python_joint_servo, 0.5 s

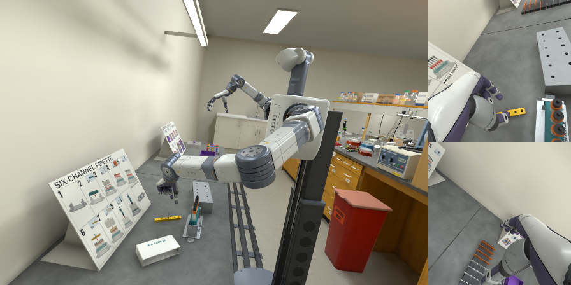R joints 82 103 -51 129 -86 81 -151, 376 -409 462, 0 0 -100, 100 0 0, 96, tips 15 -12 123, 21 106 124, 4 106 125, -13 107 122, -28 104 102. L joints 61 46 -82 85 99 -47 -26, 541 156 106, -22 -11 -97, -56 83 3, 15, tips 15 -26 125, 15 -68 126, 6 -44 73, -10 -41 65, -22 -40 59. Torso joints 804. Base. Camera 434 1026 565, -4 -98 -22, -99 2 12
right.servo_j([1.434, 1.792, -0.884, 2.249, -1.502, 1.408, -2.634])
right.gripper.move(0.096)
right.move_thumb(0.015, -0.012, 0.123)
right.move_index(0.021, 0.106, 0.124)
right.move_middle(0.004, 0.106, 0.125)
right.move_ring(-0.013, 0.107, 0.122)
right.move_little(-0.028, 0.104, 0.102)
left.servo_j([1.059, 0.799, -1.432, 1.478, 1.734, -0.816, -0.449])
left.gripper.move(0.015)
left.move_thumb(0.015, -0.026, 0.125)
left.move_index(0.015, -0.068, 0.126)
left.move_middle(0.006, -0.044, 0.073)
left.move_ring(-0.010, -0.041, 0.065)
left.move_little(-0.022, -0.040, 0.059)
torso.move(0.804)
base.move(0.000, 0.000, 0.000)

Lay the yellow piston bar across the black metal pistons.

right.servo_j([1.435, 1.794, -0.884, 2.252, -1.501, 1.408, -2.632])
left.servo_j([0.989, 0.600, -1.344, 1.064, 1.949, -1.036, -0.968])
left.move_middle(0.006, -0.043, 0.074)
left.move_ring(-0.010, -0.040, 0.066)
left.move_little(-0.021, -0.039, 0.059)
